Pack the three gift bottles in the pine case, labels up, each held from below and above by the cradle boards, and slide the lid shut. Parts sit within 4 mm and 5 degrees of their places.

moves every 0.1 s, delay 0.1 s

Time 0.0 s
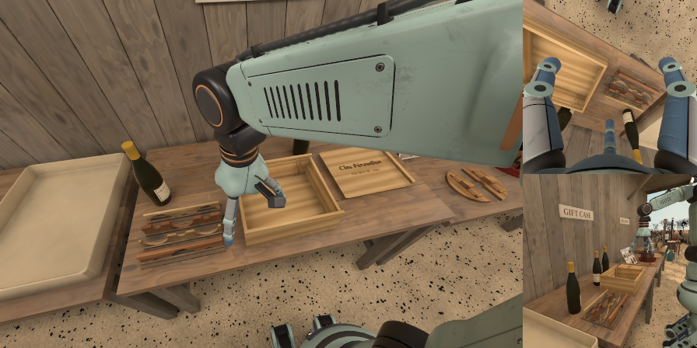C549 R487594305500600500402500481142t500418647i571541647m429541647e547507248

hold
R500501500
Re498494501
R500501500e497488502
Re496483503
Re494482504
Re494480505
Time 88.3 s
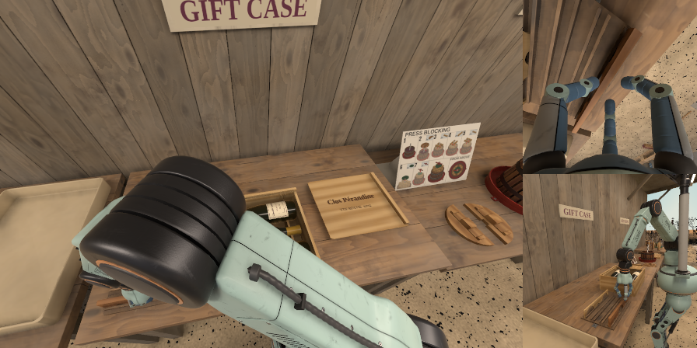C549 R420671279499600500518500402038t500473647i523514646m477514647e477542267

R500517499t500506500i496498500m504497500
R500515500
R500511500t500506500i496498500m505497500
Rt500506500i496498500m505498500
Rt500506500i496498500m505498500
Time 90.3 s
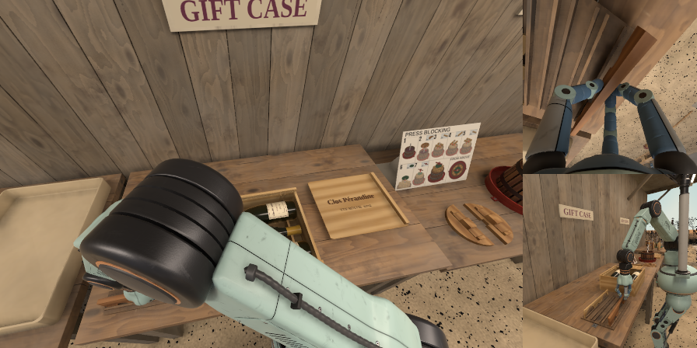C549 R420668279499600500513500401006t500481647i504505645m494505645e478541267

R497467515500516500500t500527484i474483476m526484478
R498469519500518501500
R500472521501519501500
R503474522501519500500
R506476522500519500500
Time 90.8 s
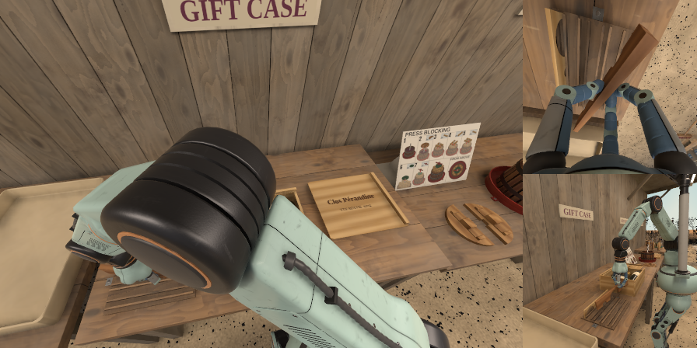C549 R420652289499600501480501402005t500482647i504505645m494505645e485535269

R509478521500519501500
R513479521501519501500
R517481519501519500500
R520483517501518500500
R523485515501518501500
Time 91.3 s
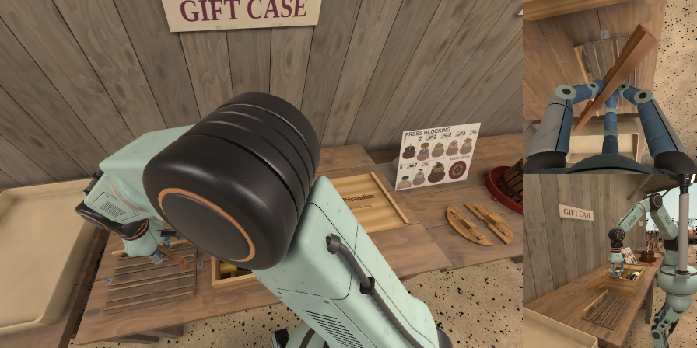C549 R426642299498600502450501413005t500482647i504505645m494505645e492530271

R526486514501519501500
R529488511500519500500
R532490510500518500500
R534492508501518500500
R537494506501519500500
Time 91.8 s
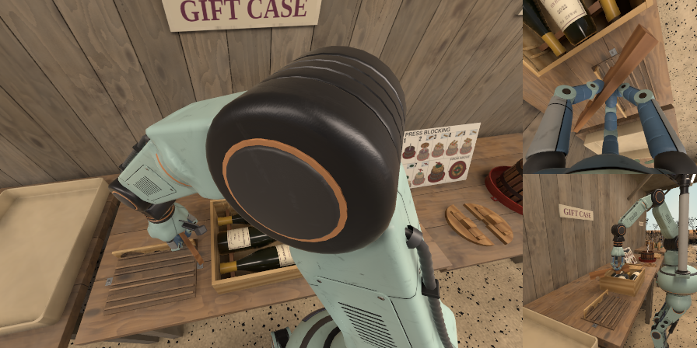C549 R441635306498600504424501435005t500483647i504505645m494506645e504522271

R538498503500519501500
R539501501500519500500
R537506500501518500500
R534512499501518500500
R526515499500516500500
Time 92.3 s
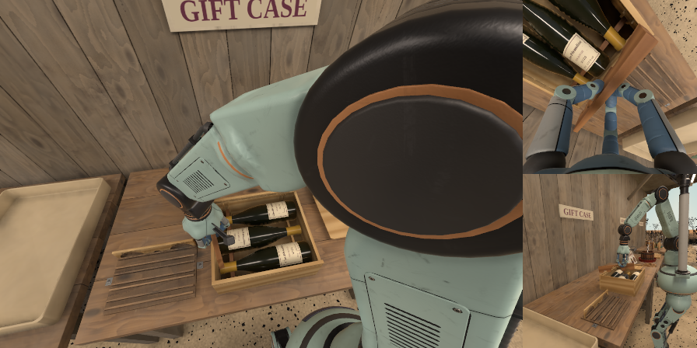C549 R462636307498600505406500466005t500483647i504505645m494506645e516516269

R515515499500512500500
R506512499500507500500
hold
R500501500
hold
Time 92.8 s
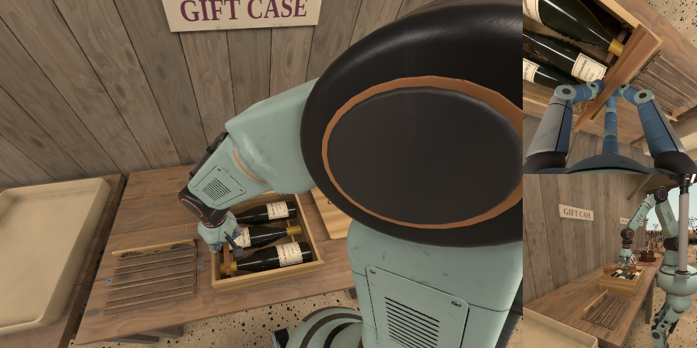C549 R468642306499600505402500481005t500483647i504505645m494506645e518515270

hold
R500500500503500500500
R500501500505501500500
R500502499505501500500
R500502499505500500500
R500502499505500500500
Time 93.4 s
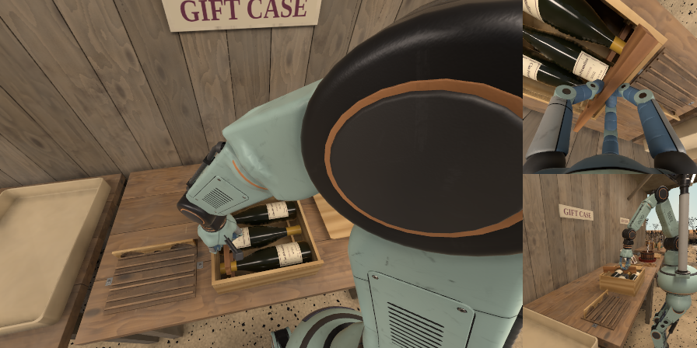C549 R468643306499599512402501482005t500483647i504505645m494506645e517515269

R500502499505500500500
R501502499505500500500
R500502499505500501500
R500502499505501501500
R500502499505501500500
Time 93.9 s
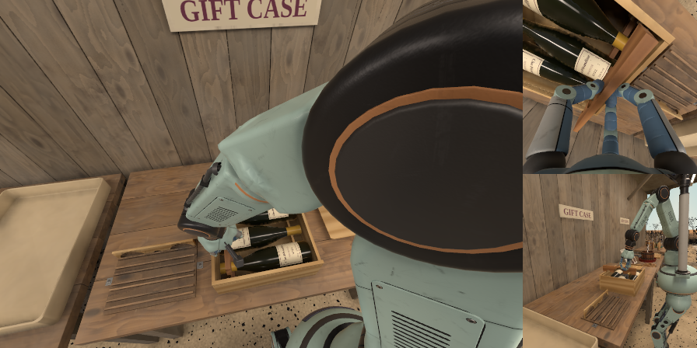C549 R468644306498598521402502482005t500483647i504505645m494506645e517515267

R500503499505500500500
R500504499504500500500
R500505500
R500505500
R500504500
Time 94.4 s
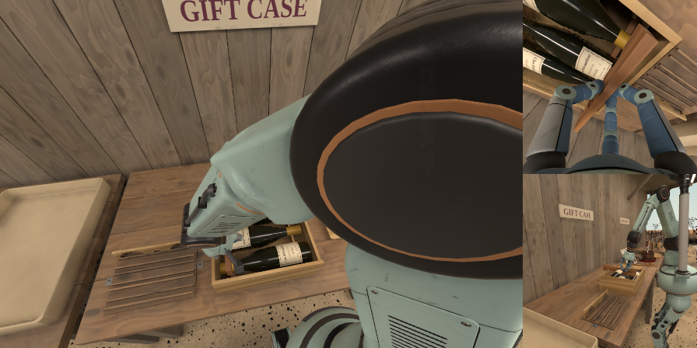C549 R468646306498596527402503483005t500483647i504505645m494506645e515515267

hold
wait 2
R500501500
R500504499501500500500
R500507499
R500508499
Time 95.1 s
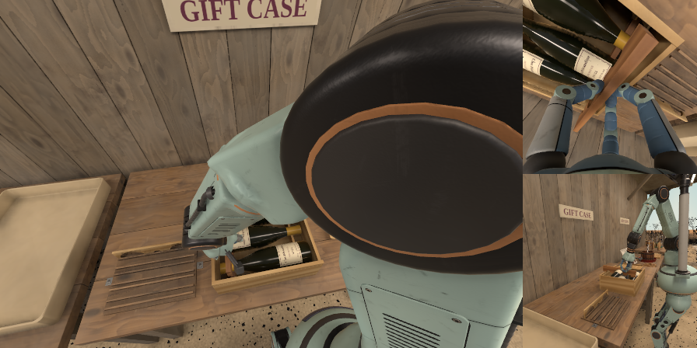C549 R468648306498596527402503483005t500483647i504505645m494506645e514516267

R500508499
R500508498
R500509498
R501509499499500500500
R501509501498500500500
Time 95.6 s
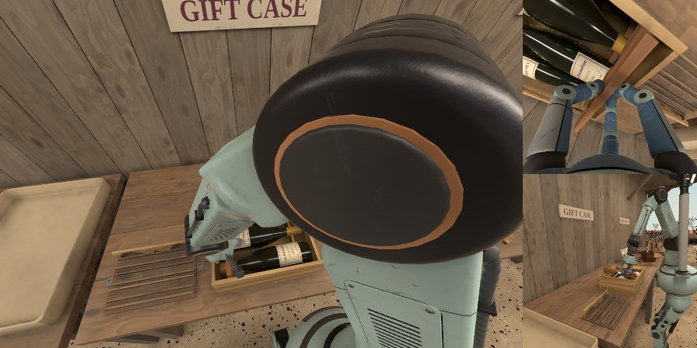C549 R468652305498596527402503483005t500483647i504505645m494506645e511518269

R500509501497500500500
R499508501496500499500
R500506502497500499500
hold
hold
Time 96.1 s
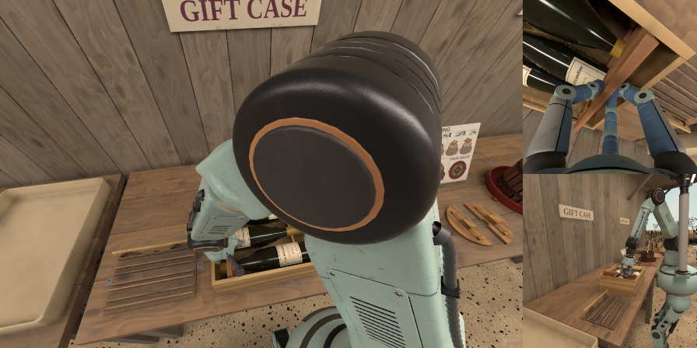C549 R468657306499598522402503483005t500483647i504505645m494506645e508520272

hold
hold
hold
hold
hold
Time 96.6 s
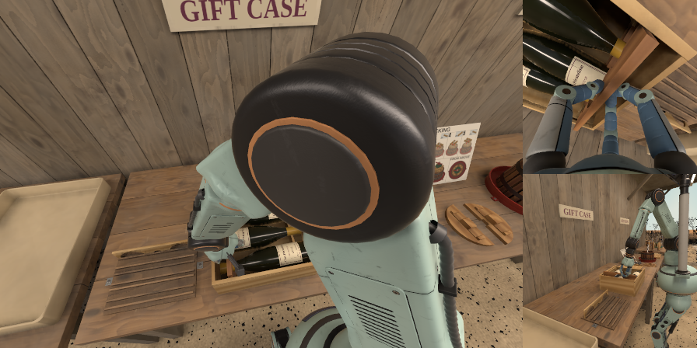C549 R468657306499598522402503483005t500483647i504505645m494506645e508520273

R500502500
R500509500
R500516500
R500518501
R500517501
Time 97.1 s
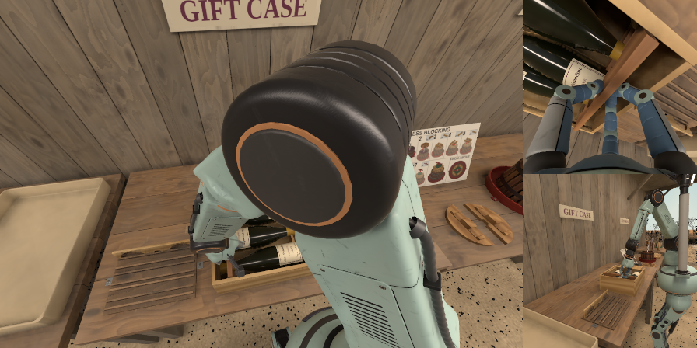C549 R468661306499598522402503483005t500483647i504505645m494506645e505522274

R500512500
R499507500500500501500t500520489i479486483m520487484
R500503501t500507497i492495495m507495495
R501500501t500499500i501501500m499501500
R501497500t500497500i503502500m498502500
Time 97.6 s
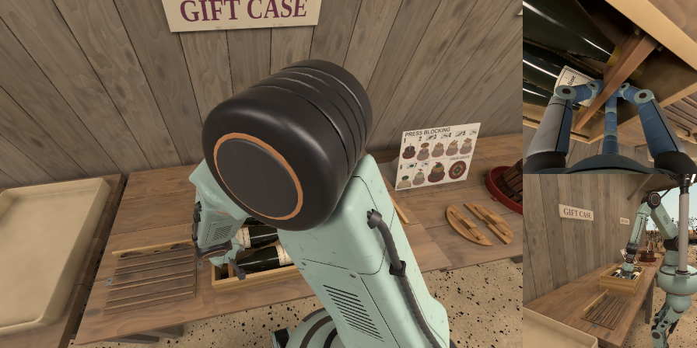C549 R468666306499598522402503483006t500482647i504506645m494506645e501526277

R501495499t500496500i504502500m496502500
Rt500491499i513505500m489505500
Rt500493499m489504501
Rt500499500i510504501
Rt500503500i505502501m495502501
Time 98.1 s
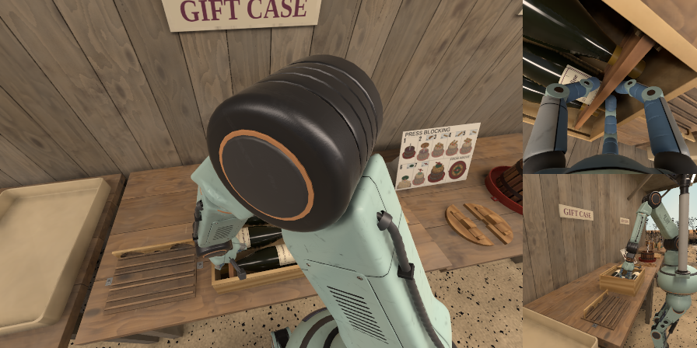C549 R468665306499598522402502483027t500473646i515510646m484510645e503525276

R500497500
R500486500i502500500
R500473500i500499500m499500500
R498466500500503500500t500503499i495497498m504497499
R495467500499508500500t500499500i500499500m499500500
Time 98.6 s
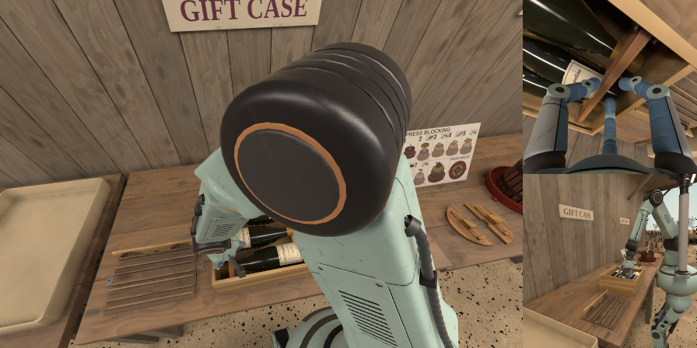C549 R468659306498598522402502483031t500476646i520512646m480512646e507521273

R488476501498513501500t500503499i497498499m503498499
R480487503498517502500t500500501i503501501m498501501
R472494504498519502500
R468497504498519502500t500499501
R465500504497519502500
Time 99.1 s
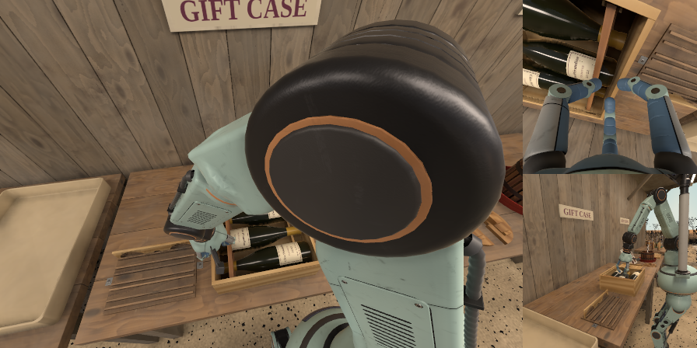C549 R460648307501598519400500508029t500477647i519511646m480511646e509519270

R463501505498519503500
R462503506498519503500
R461505506498519502500
R460506506498518502500
R460507505498518503500
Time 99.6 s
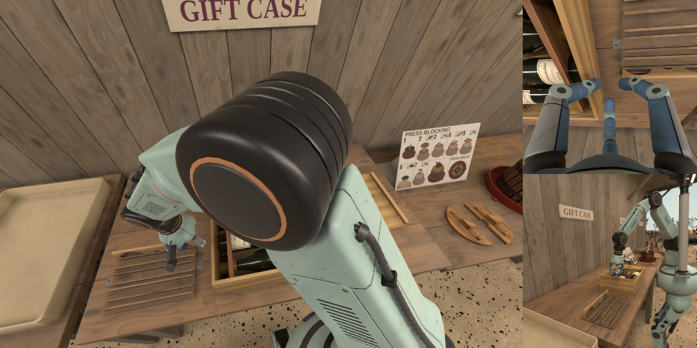C549 R440649309504599514410498543030t500477647i520511646m480512647e496528274

R459508505498519503500
R459509505498519503500
R460510505498519503500
R461510506498519503500
R462511506498519503500
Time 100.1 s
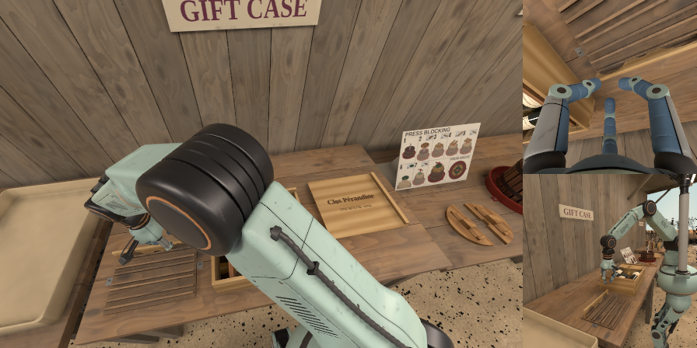C549 R418653312504600508430497572030t500477647i520511646m480512647e482542278

R463513505498519503500
R465514504498519502500
R467515504498518502500
R471516504499518503500
R476517504499518503500
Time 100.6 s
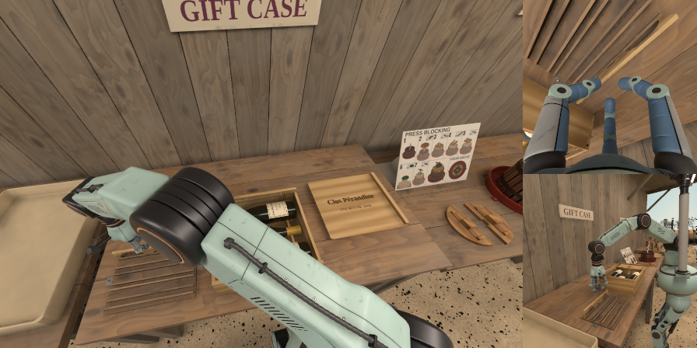C549 R399660314503600503460499592030t500477647i520511646m480512647e470563281

R485515503499515503500
R493512501499510502500
R497506500499505501500
hold
hold
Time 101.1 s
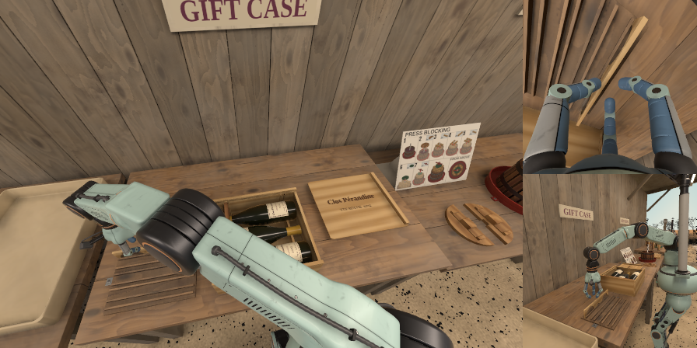C549 R391667315500600500482500598030t500477647i520511646m480512647e466574282

hold
R500508500
R499516500
R499520500501500500500
R499519500t500505500i496498500m504497500
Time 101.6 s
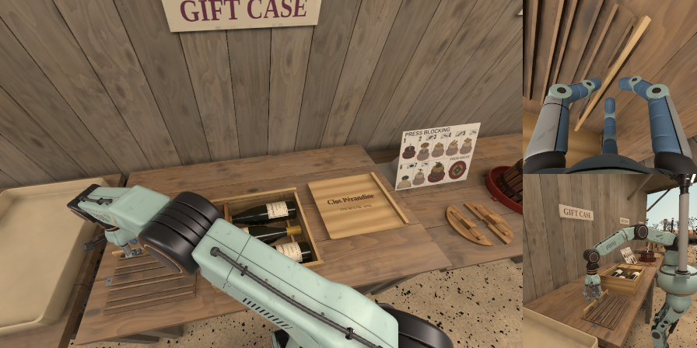C549 R391671315500600500482500598030t500477647i520511646m480512647e465577282

R500518499
R500514500t500506500i496498500m504497500
R500508500t500505500i496498500m505498500
Rt500505500i496498500m505498500
Rt500505500i496498500m505498500
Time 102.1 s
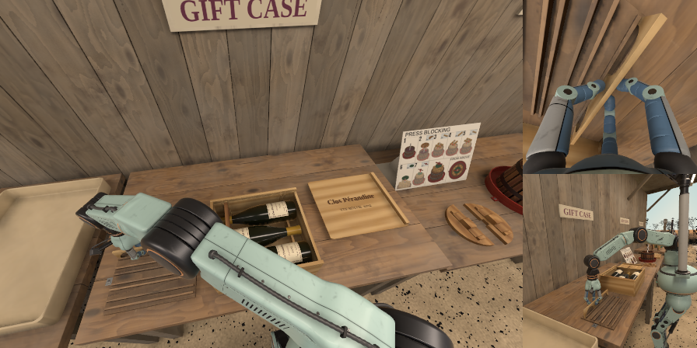C549 R391678315500600501482499598016t500485647i515508647m486508647e464582282

Rt500506500i495498500m505497500
R500500500t500500499i495497500m505497500
Ri495496499m505496499
Ri495496499m506495499
Ri499499499m506496499
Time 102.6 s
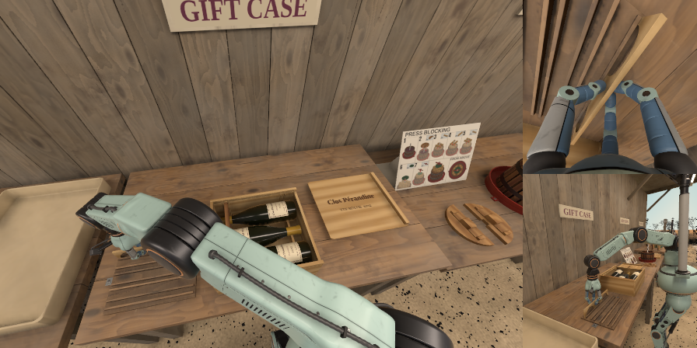C549 R391678315500600501482499598009t500485647i510506647m491506647e464581282

Ri499499499m502498499
Rt500512495i488492493m511492492
Rt500520489i477486483m522486481
Rt500526484i472483476m528482474
R500498500m527483475
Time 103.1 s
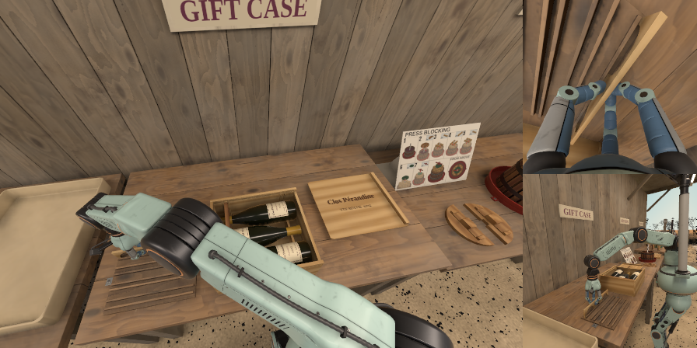C549 R391678315500600501482499598002t500486646i506504645m495504646e464581282

R500488500
R500476500
R503467500500503500500
R506460501500508500500
R514456503499513499500
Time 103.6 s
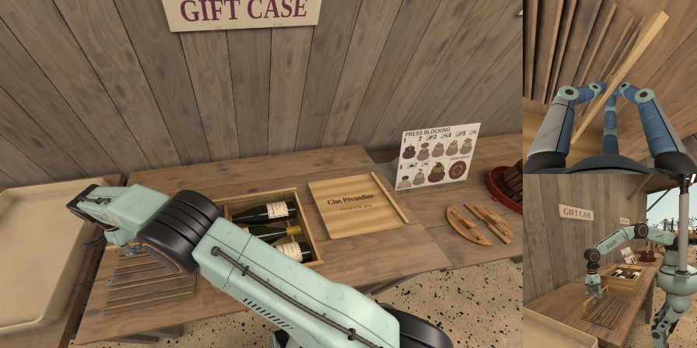C549 R392667315500600501485499599002t500486646i505504645m495504645e466575282

R524455505499516499500
R533458506499518499500
R539464507499518499500
R544469508499519499500
R547474508500519499500
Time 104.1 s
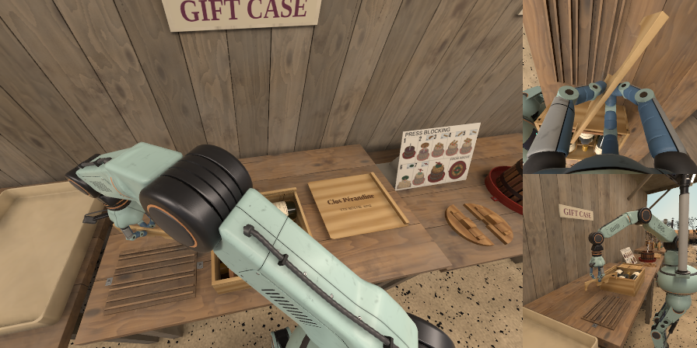C549 R407645318500600499516501599002t500486646i505504645m495504645e477552282

R550478509500519499500
R551481509499518498500
R552484509499518498500
R552486510499518499500
R553488510499518499500
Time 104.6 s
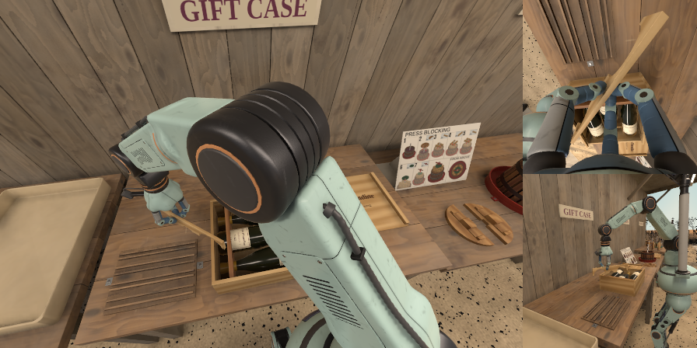C549 R435635323501600498549501587002t500486646i505504645m495504645e496532282

R554490510499518499500
R553492509499517498500
R553494509499517498500
R554496510499517498500
R554497510500516499500
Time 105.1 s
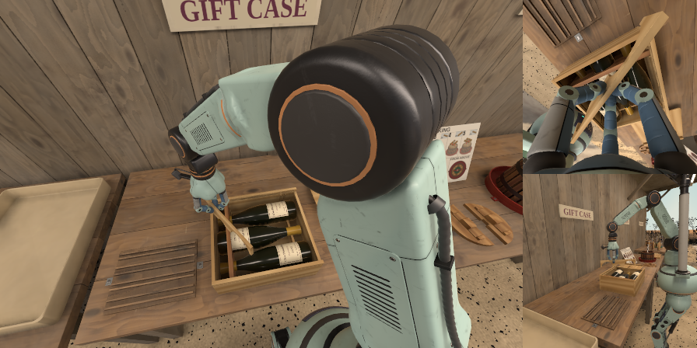C549 R464630328501600496575502566002t500486646i505504645m495504645e514521280

R553498510500516499500
R553500509499516499500
R553503509499516498500
R554505510500517498500
R553507510500516499500
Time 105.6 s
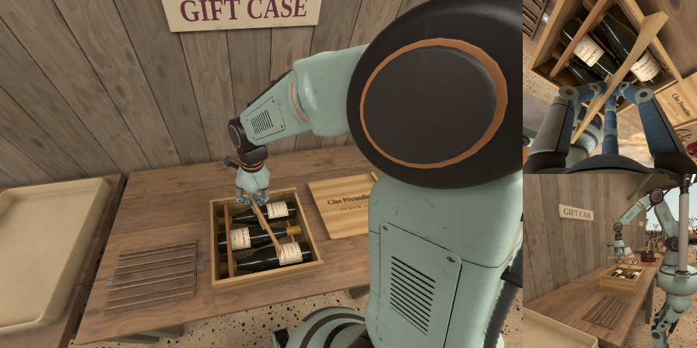C549 R493631333501600495591501540002t500486646i505504645m495504645e527516278

R553510509500515499500
R551514509499512499500
R546519508500509499500
R532522506
R518520503
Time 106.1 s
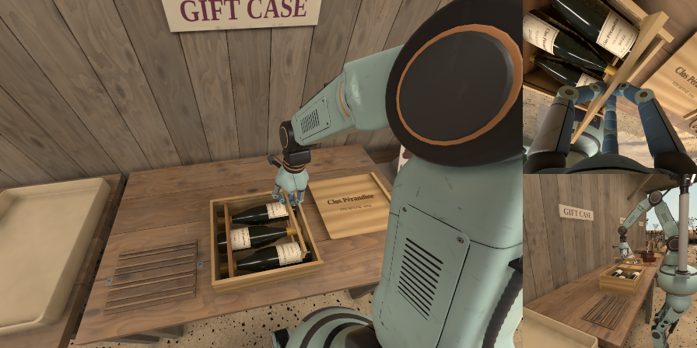C549 R519638338500600494598501518002t500486646i505504645m495504645e536515280

R507512502
R501504501500500499500
hold
hold
hold
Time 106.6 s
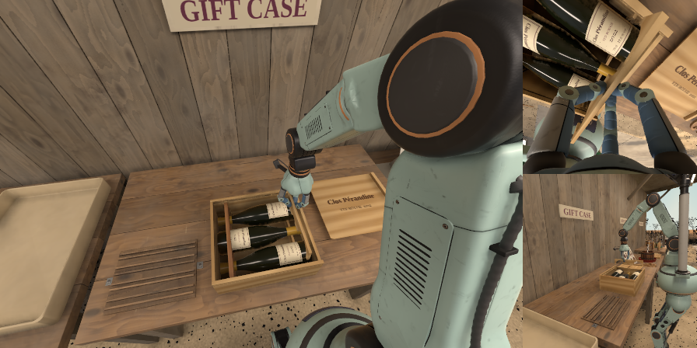C549 R522643339501600494598500518002t500486646i505504645m495504645e537517284

hold
R500505501499500500500
R500510502497500500500
R500510502
R500507501
R500504500
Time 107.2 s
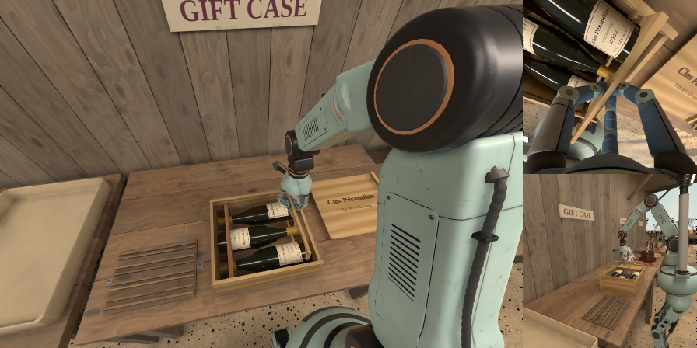C549 R522646339501600491598500518002t500486646i505504645m495504645e536519287

hold
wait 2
R501501500
R501503500
R500506500
R500508501
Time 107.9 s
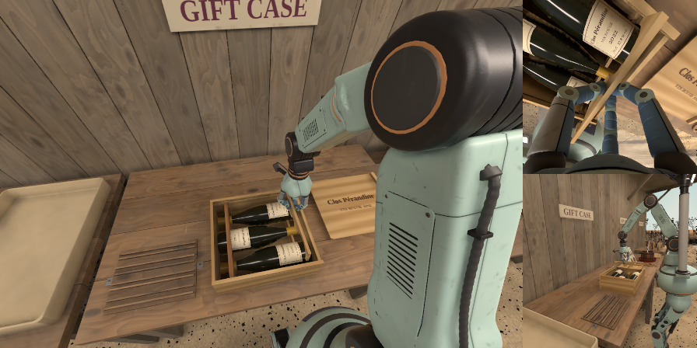C549 R522647339501600491598500518002t500486646i505504645m495504645e536520289

R500509502
R500509502
R499509501
R499508500
R500509501502500501500
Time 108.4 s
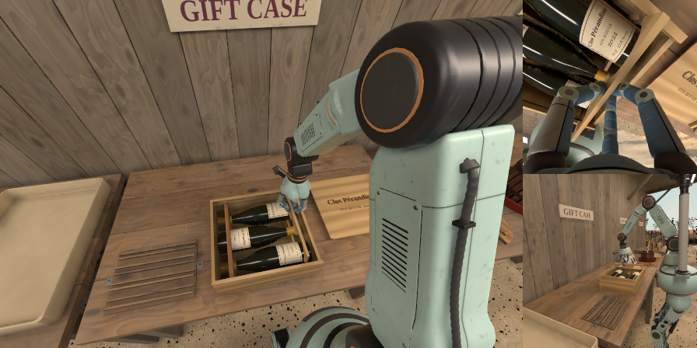C549 R522652340501600491598500518002t500486646i505504645m495504645e535522292

R500510500504500501500
R500509500504500501500
R500507500504500501500
R500504501
hold
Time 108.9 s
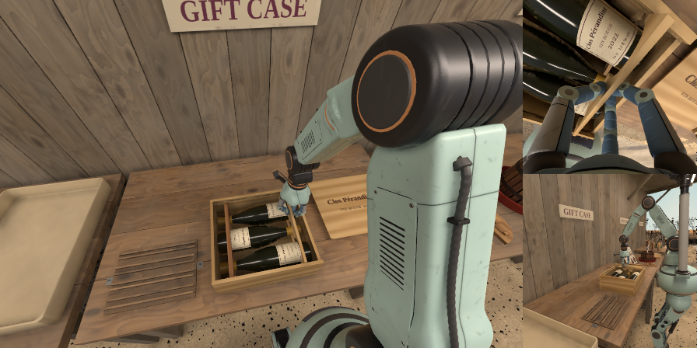C549 R522656339499600497598501518002t500487646i505504644m495504645e535522293

hold
R500500501499500499500
R500496500498500499500
R500494501497500499500
R501493501496500499500
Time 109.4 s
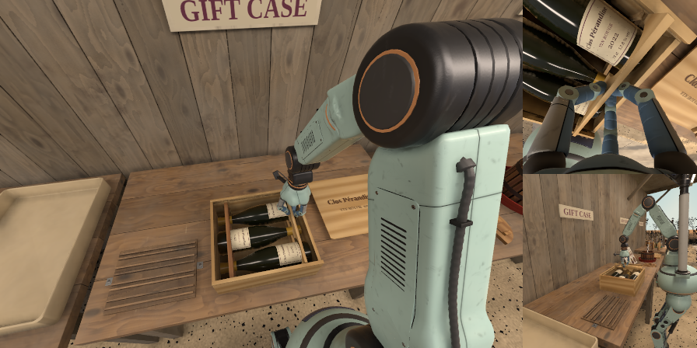C549 R522655339500600495598501518002t500487646i505504644m495504645e535522292

R500497500
R500500500498500500500
R500503500
R500504500499500500500
R500505500499500500500
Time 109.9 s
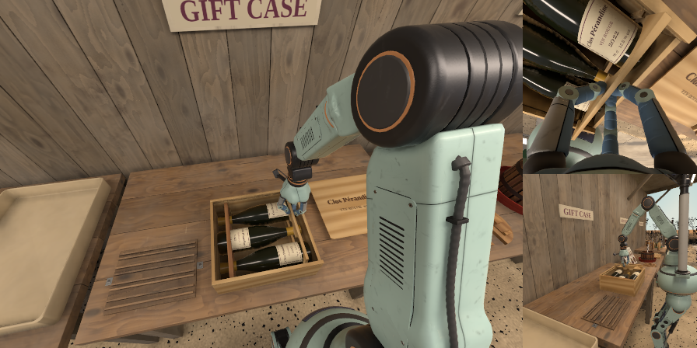C549 R522655339501600492598501518002t500487646i505504645m495504645e535523293

R500505500498500499500
R500505501497500499500
R500504501
R500503500499500500500
hold
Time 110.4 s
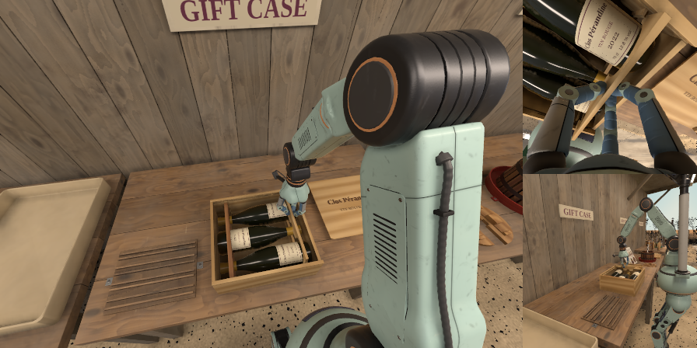C549 R522657339502599488598501518002t500487646i505504645m495504645e534525297

hold
hold
R500502500502500501500
R500505499503500501500
R500508499503501501500
R500512500503501501500
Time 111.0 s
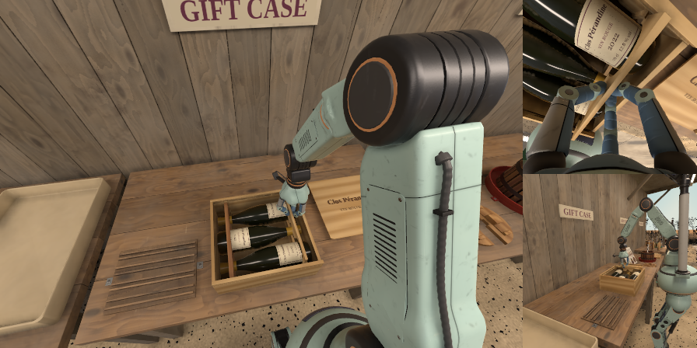C549 R522658339501600490598501518002t500487646i505504645m495504645e534525297

R500515501
R500516500
R500513500
R500508500t500519490i480487484m521486483
Rt500507497i493495495m508495495
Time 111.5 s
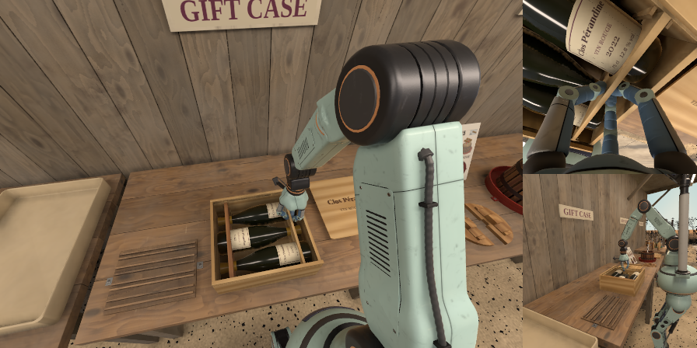C549 R522666339500600493598501517002t500487646i505504645m495504645e533528300

R499500500t500499500i501500500m499500500
R499497500t500497500i502501500m497501500
R499495500t500496500i504502500m496502500
Rt500491500i509504501m489505500
Rt500493500i511505501m487505500
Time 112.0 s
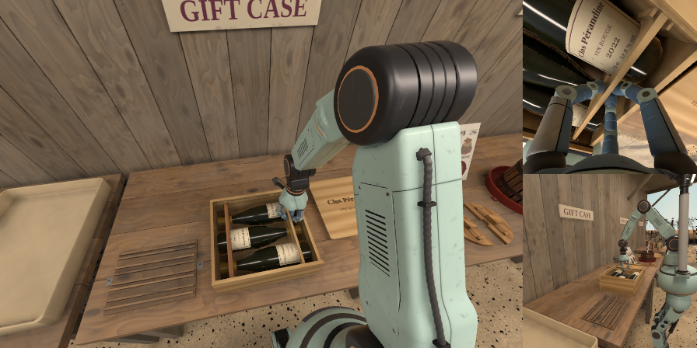C549 R522665339500600493598501517009t500483646i508506645m492506646e533528300

Rt500498500m490504500
Ri504502501m496502501
R500497500t500502500
R500486500
R501473500t500494500i506503500m495503500
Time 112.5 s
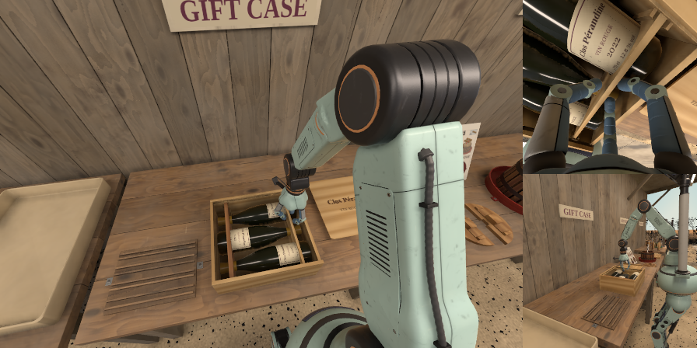C549 R522664339500600493598501517028t500478646i518511647m481511647e533528300

R508464502500500501500t500491500i508504500m492504500
R517461505499500503500t500492500
R532470509499500504500
R545484513500500505500i502501500
R552493515500500505500
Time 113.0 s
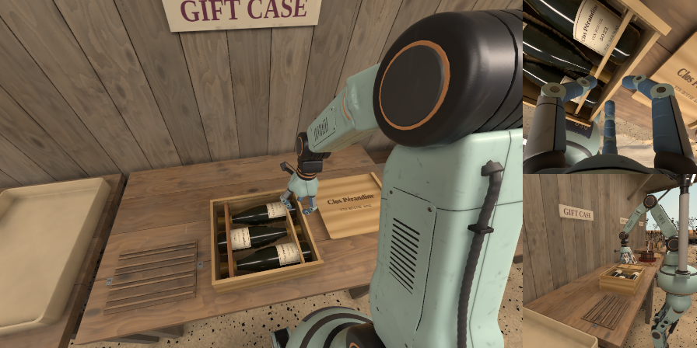C549 R529648342496600493598505518044t500470646i526515647m474515647e540520290

R553497516500500504500
R552501515500500503500
R552503515500500503500
R553504515500500503500
R553505515500501503500
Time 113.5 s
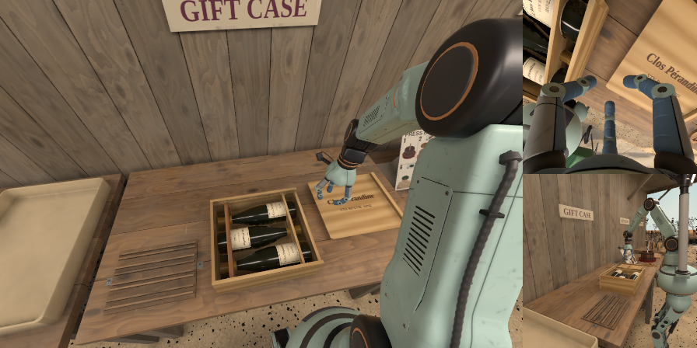C549 R557646350487599493597514517045t500469646i527515647m473515647e554523294

R553507515500501503500
R552508516500500503500
R551509515501500503500
R552510515501500503500
R552511515500500503500
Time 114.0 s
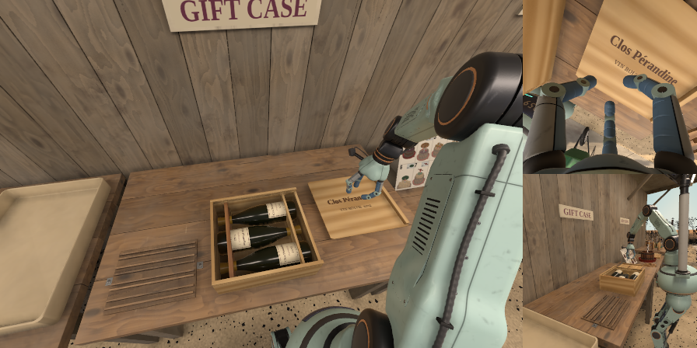C549 R585650359480598493596521517046t500469646i527515647m473515647e570532303

R552512515500500503500
R552514515500501503500
R551515515501501504500
R550517514501500504500
R549519514501500503500
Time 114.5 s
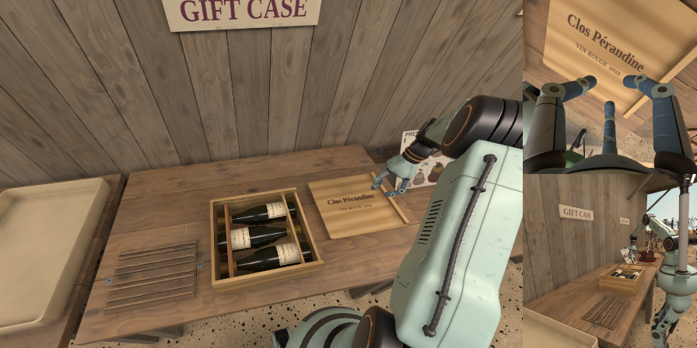C549 R613657367473596493595528516046t500469646i527515647m473515647e588551310

R547523514500500503500
R542526513500500504500
R531526509501501504500
R518522505501501502500
R507512503501500501500
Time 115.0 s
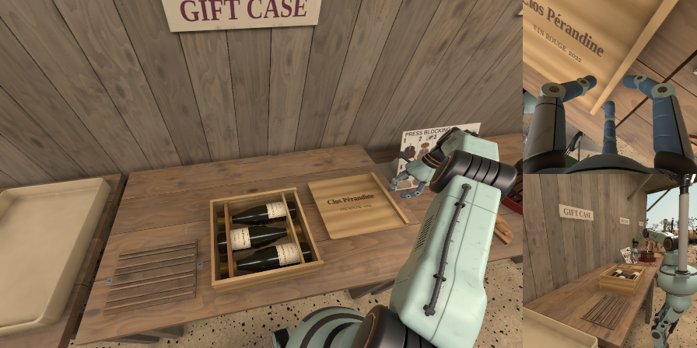C549 R636670374465593493592536516046t500469646i527515647m473515647e605588314

hold
hold
hold
hold
R497507502
